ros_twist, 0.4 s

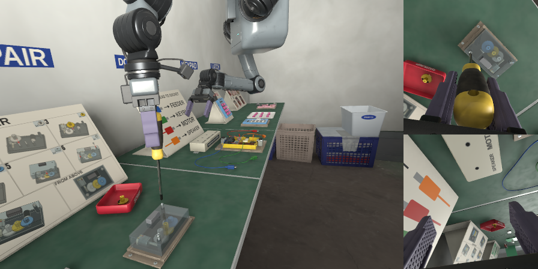R 292 49 160, 35 51 -79, -82 58 0, 94. L 398 597 204, -1 0 -100, -13 99 0, 36. Base. Camera 309 1042 320, -3 -97 -25, -100 5 -7

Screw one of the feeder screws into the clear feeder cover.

right_twist: {linear: {x: 0.000, y: 0.000, z: 0.000}, angular: {x: 0.00, y: 0.00, z: 0.00}}
right_gripper: {position: 0.094}
left_twist: {linear: {x: 0.000, y: 0.000, z: -0.008}, angular: {x: 0.00, y: 0.00, z: -0.02}}
left_gripper: {position: 0.000}
cmd_vel: {linear: {x: 0.000, y: 0.000}, angular: {z: 0.000}}
